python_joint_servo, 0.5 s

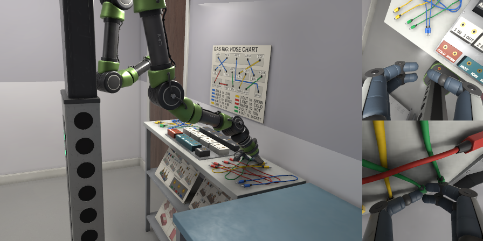R joints -4 5 66 -32 -35 -62, 605 -161 857, 57 42 -71, -30 90 30, 1, tips 0 -9 128, 12 13 131, -12 6 129. L joints 25 -15 130 25 -104 99, 356 339 1062, 0 30 -95, 46 -85 -27, 16, tips 0 17 129, 12 -16 131, -12 -16 131. Torso joints 814. Base. Camera -215 -1118 1334, 41 88 -24, 91 -42 3
right.servo_j([-0.078, 0.080, 1.154, -0.551, -0.619, -1.085])
right.gripper.move(0.001)
right.move_thumb(0.000, -0.009, 0.128)
right.move_index(0.012, 0.013, 0.131)
right.move_middle(-0.012, 0.006, 0.129)
left.servo_j([0.428, -0.263, 2.268, 0.435, -1.821, 1.720])
left.gripper.move(0.016)
left.move_thumb(0.000, 0.017, 0.129)
left.move_index(0.012, -0.016, 0.131)
left.move_middle(-0.012, -0.016, 0.131)
torso.move(0.814)
base.move(0.000, 0.000, 0.000)

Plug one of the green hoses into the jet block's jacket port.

right.servo_j([-0.078, 0.054, 1.243, -0.512, -0.672, -1.136])
right.move_thumb(0.000, -0.009, 0.129)
right.move_index(0.012, 0.009, 0.129)
right.move_middle(-0.012, 0.007, 0.130)
left.servo_j([0.430, -0.265, 2.271, 0.436, -1.822, 1.719])
left.move_index(0.012, -0.016, 0.130)
left.move_middle(-0.012, -0.016, 0.130)
